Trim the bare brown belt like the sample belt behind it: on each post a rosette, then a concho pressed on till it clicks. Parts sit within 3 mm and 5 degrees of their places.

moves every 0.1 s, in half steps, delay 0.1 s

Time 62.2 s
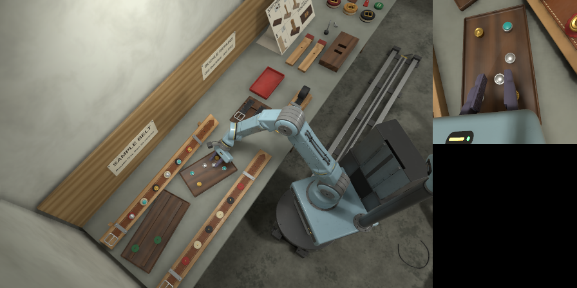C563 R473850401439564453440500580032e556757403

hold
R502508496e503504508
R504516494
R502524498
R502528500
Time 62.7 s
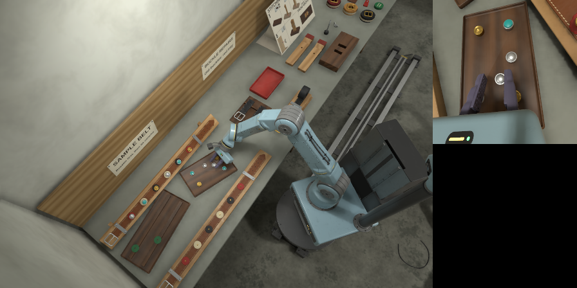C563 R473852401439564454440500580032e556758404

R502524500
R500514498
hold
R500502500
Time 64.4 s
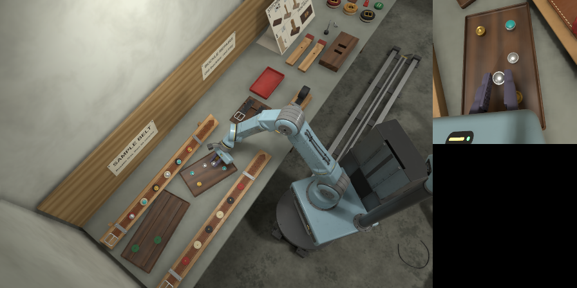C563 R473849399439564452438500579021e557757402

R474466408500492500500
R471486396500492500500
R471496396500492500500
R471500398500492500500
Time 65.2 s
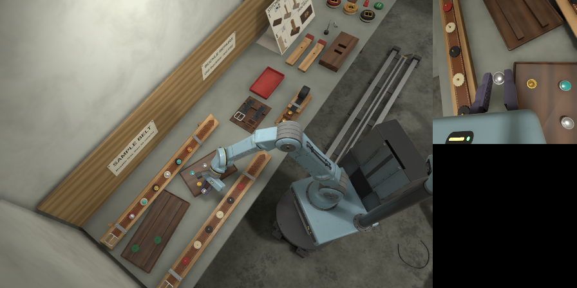C563 R462840357445564446429500571021e551753382

R473498396500492500500
R471498396500492500500
R471500398500492500500
R471500396500490500500
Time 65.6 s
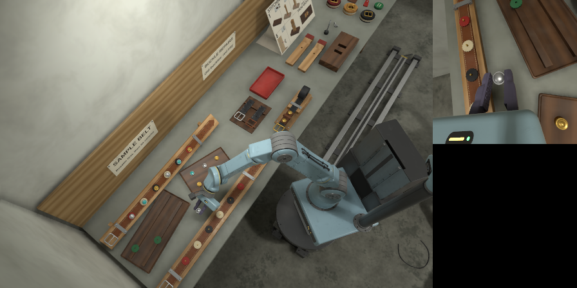C563 R456840334449564443425500566021e546756372

R471498394500490500500
R471500394498492500500
R471500396500492500500
R471502396500492500500
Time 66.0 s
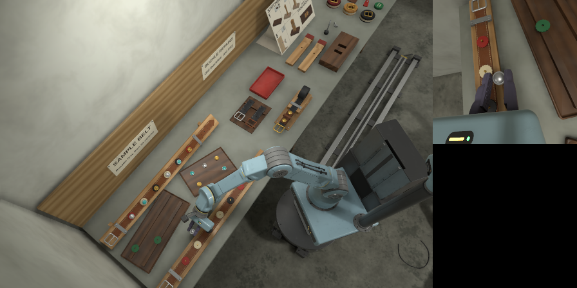C563 R449840311453564439421500561021e539762359

R471508398500494500500
R474524418500496502500
R482534437
R490534465498498500500
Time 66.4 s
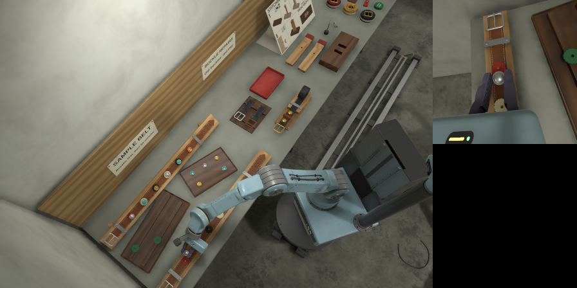C563 R444843289456564437418500557021e534770345

R495526484
R498514498500500500500
hold
hold
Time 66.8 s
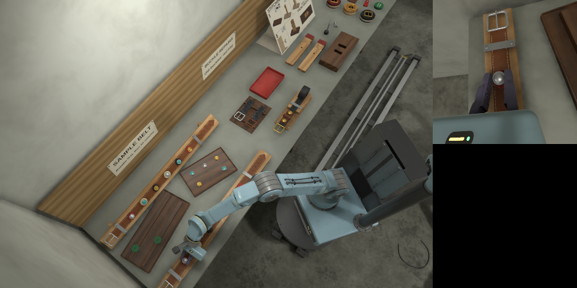C563 R442849284457564436417500556021e531775342

R500500500
hold
hold
R500504500
R500506500
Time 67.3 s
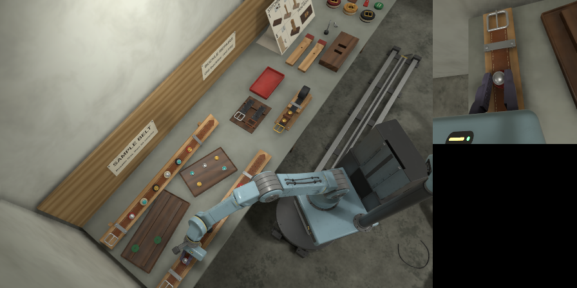C563 R442849284457564436417500556021e531775342

R498508500
R500508500
R500508500
R500506500
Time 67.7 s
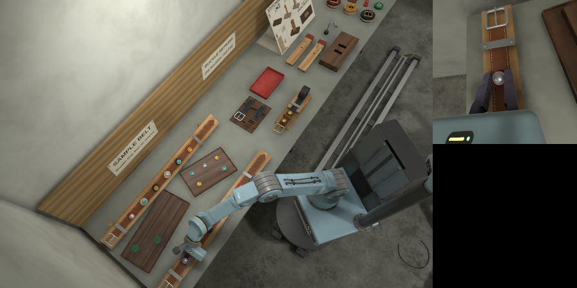C563 R442851284457564436417500556021e530776342

hold
hold
R500504500500500500510
hold
hold
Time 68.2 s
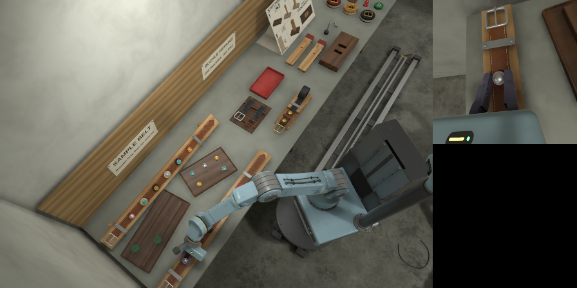C563 R442851284457564436417500556021e530777343

hold
R500494500
R498486502
R500480500
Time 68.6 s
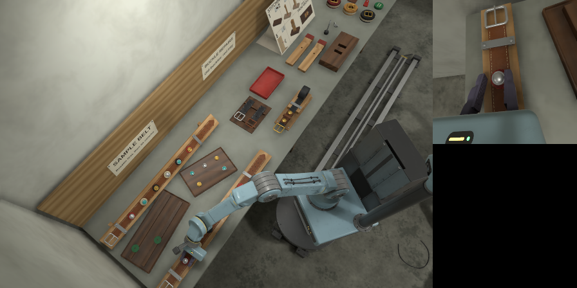C563 R442851284457564436417500556032e530777342

R508482495
R513490491
R515496489
R513502491
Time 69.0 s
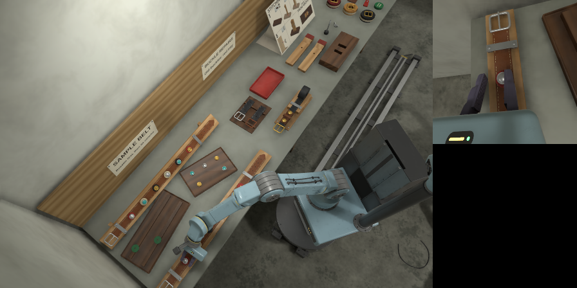C563 R443848283457564436417500556032e532774342

R508506495
R502508500
hold
hold
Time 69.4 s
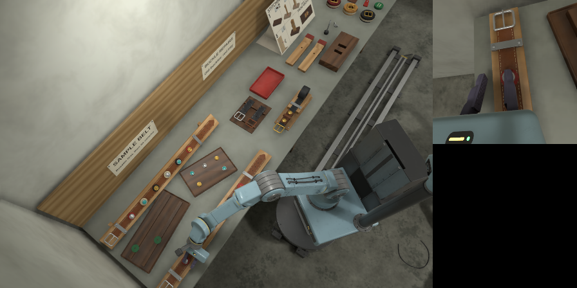C563 R445848282456564436417500556032e532773342

R500516500
R500528498
R500532498
R500534498
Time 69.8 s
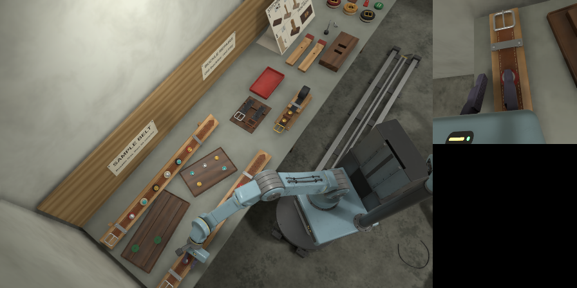C563 R445849282456563436417500557032e532774343

R500536498
hold
hold
R498520498
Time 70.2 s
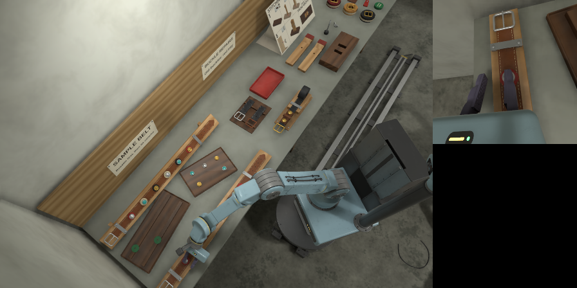C563 R445849282455562435418499557032e531774344

R496500504504502496500
R495472522504508496500
R495444546502512498500
R499448574500514500500
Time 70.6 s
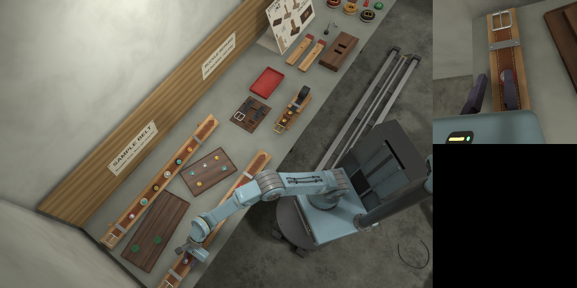C563 R444847284455564438419500559032e533772343

R499472598500516500500
R501492608500516500500
R503498608500516500500
R501500610500518500500e514480563
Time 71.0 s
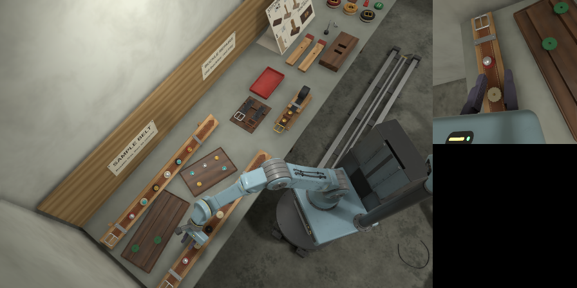C563 R444839304448563443426500568032e539763352

R501500610500518500500e514482561
R503500610500518500500e516484555
R503502610500516498500e515488549
R501502610500516500500
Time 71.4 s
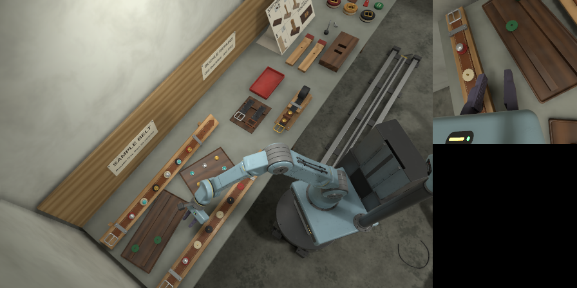C563 R445839328440563451436500577032e542759365

R501500610500518500500
R503502608500518500500
R503500610500516500500
R503500612500516500500
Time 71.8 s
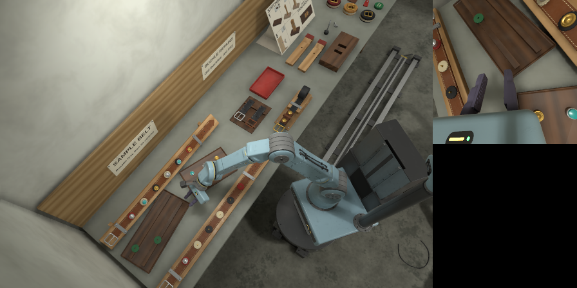C563 R445839353435563459447500585032e545757375

R503502610500518500500
R501508608500516500500
R501518602500514500500
R501534582500512500500
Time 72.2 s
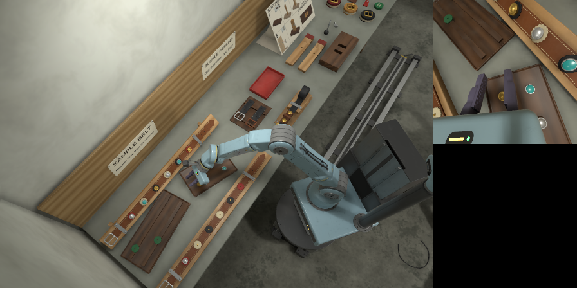C563 R445839377430563467458500591032e546758384

R502546558502508500500
R500542532
R499530512e491516523
R500514502
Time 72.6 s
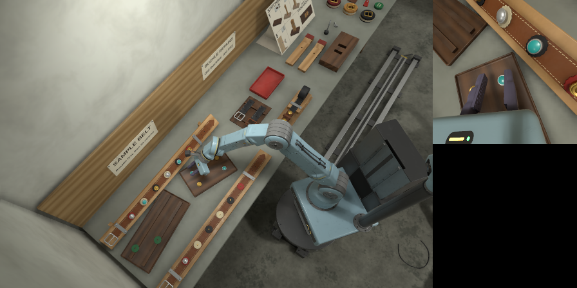C563 R446848391428564472463500593032e544763391

hold
R500500500
hold
hold
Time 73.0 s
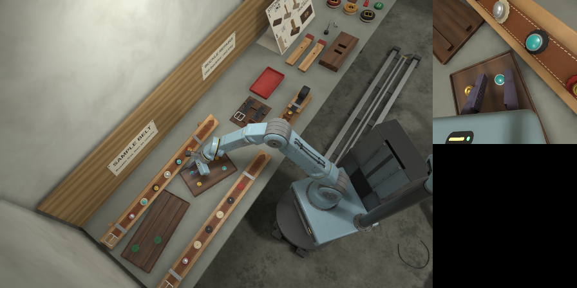C563 R446850391428564472463500593032e544764393

hold
R502508498
R504516496
R502524496
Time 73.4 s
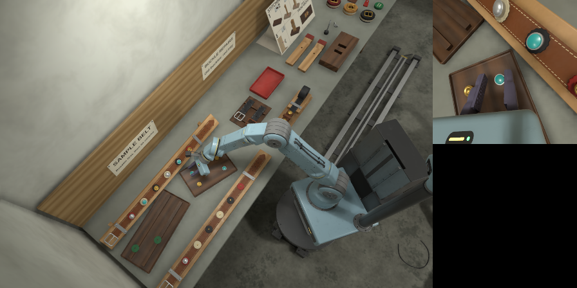C563 R446851391428564472463500593032e543764393

R502528498
R500526500
R500516500
hold
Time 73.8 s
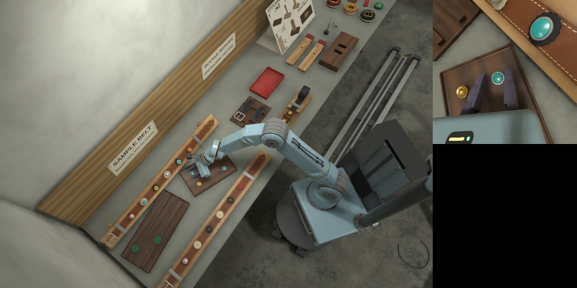C563 R446856391428564472463500593032e542766394

hold
hold
R500500500500500500468
hold
hold
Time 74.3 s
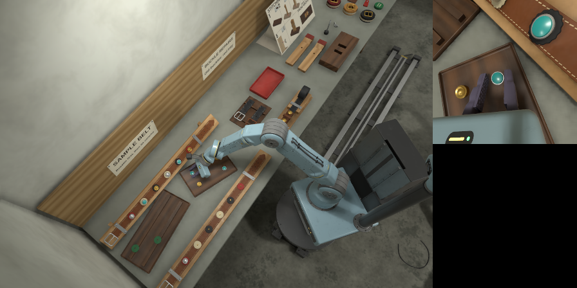C563 R446857391428564472463500593024e541767395

hold
hold
hold
hold
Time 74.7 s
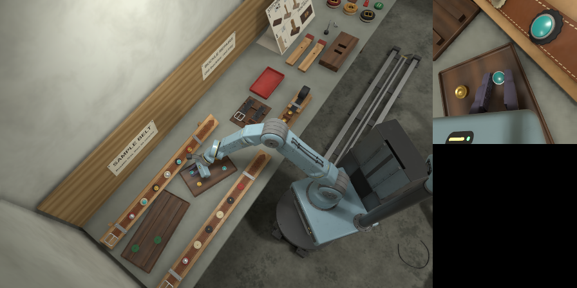C563 R446857391428564472463500593021e541767395

hold
R500486500
R500468498500498500500
R503444488500492500500
R504432472500488500500
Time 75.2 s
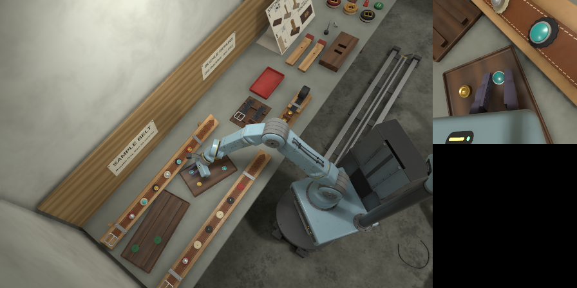C563 R446853390428564471463500593021e543765394

R506438443500486500500
R506458415500482500500
R507478399500480500500
R509494395500482500500
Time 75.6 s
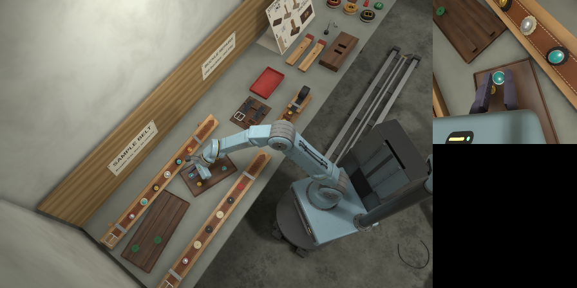C563 R447841379432563464453500588021e547758386

R509500395500482500500
R509500397500482500500
R509500397498482500500
R509500395498480500500
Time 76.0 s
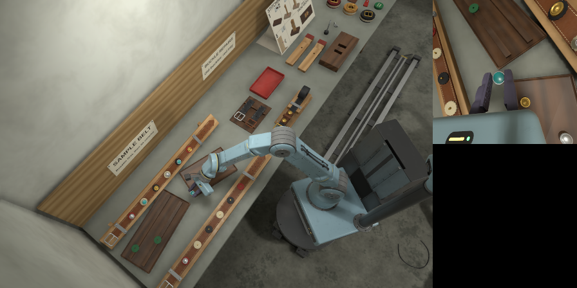C563 R450840356438564455441499581021e546756378

R509500395500480500500
R509500393500482500500e490506467
R511500395500482500500
R511500397500482500500
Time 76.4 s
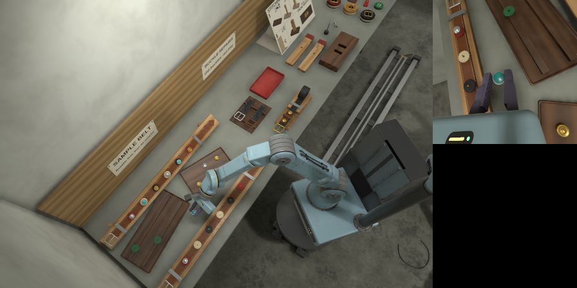C563 R452840332445563446430500571021e544757371

R509506395500482500500
R507514401500484500500
R507526423500488500500
R506534443500492500500
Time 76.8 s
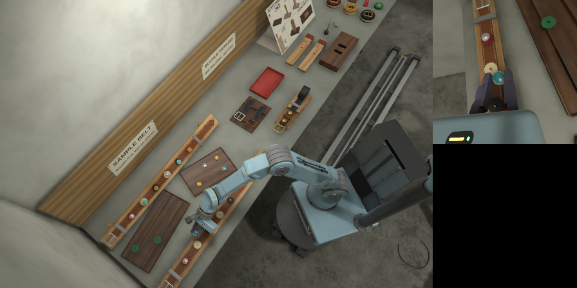C563 R454842309453563439421500561021e541760361

R502534468
R501526486
R502512498
R502504500
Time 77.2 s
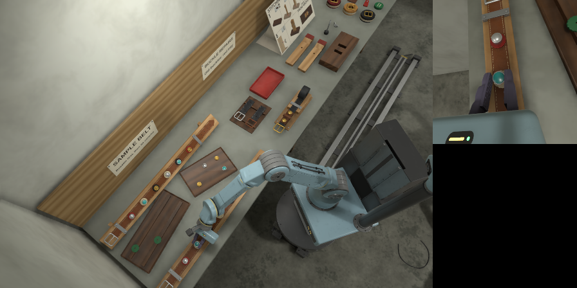C563 R455848301455563437419500558021e537764359

hold
hold
hold
R498504500
R498508500
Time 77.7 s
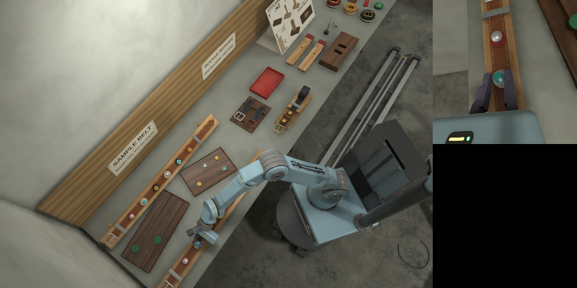C563 R455849301455563437419500558021e537765359

R500508500
R500506500
R500508500
R500508500
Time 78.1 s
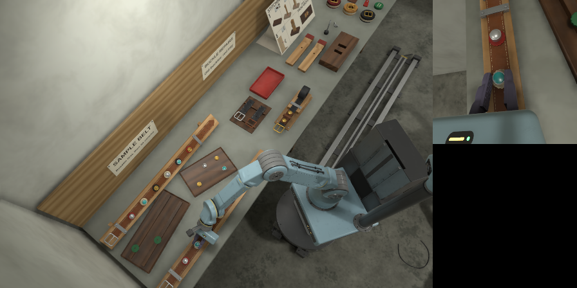C563 R455850301455563437419500558021e536766360

hold
hold
R500502500500500500510
hold
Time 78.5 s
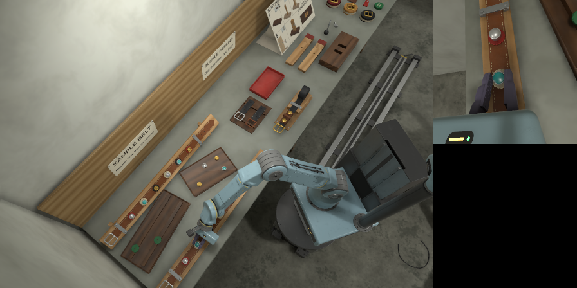C563 R455851301455563437419500558021e535766360

hold
hold
R500496500
R498486500
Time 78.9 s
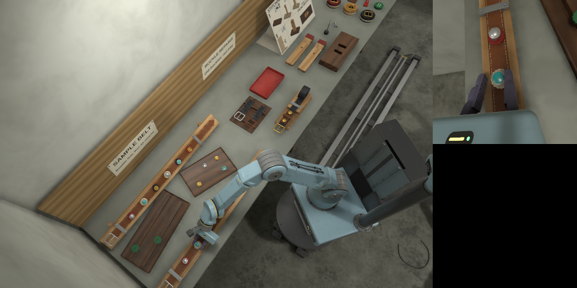C563 R455851301455563437419500558031e535766360

R502482500
R508482495
R511490491
R515496489
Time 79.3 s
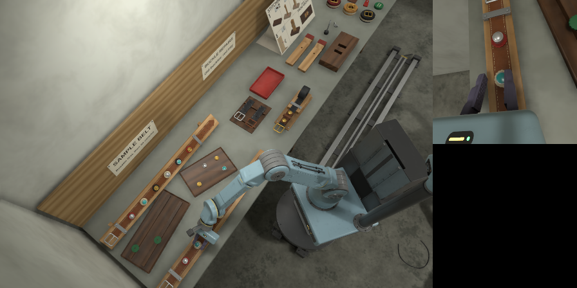C563 R456848300455563437419500558031e537764359

R513502491
R508506495
R502506498
hold
